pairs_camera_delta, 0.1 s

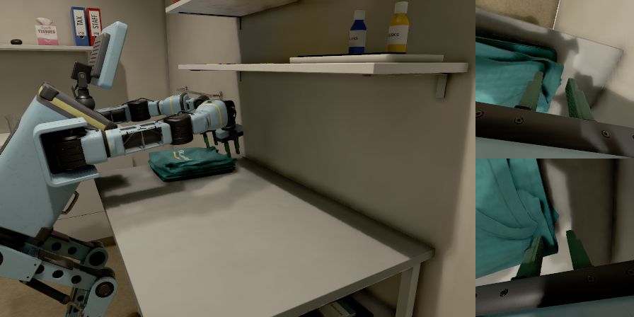R -20 -24 1484, 17 89 42, 84 -35 42, 35. L -128 -71 1646, 19 91 38, 85 -35 41, 35. Base. Camera 1236, 0 -96 -27

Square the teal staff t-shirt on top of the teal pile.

R: position x=+3 y=+0 z=+2 rotation rx=+0.6 ry=+0.3 rz=-1.1 | L: position x=+5 y=-1 z=+1 rotation rx=+0.5 ry=+0.4 rz=-1.0 | base forward=+0 left=+0 turn_left=+0.0
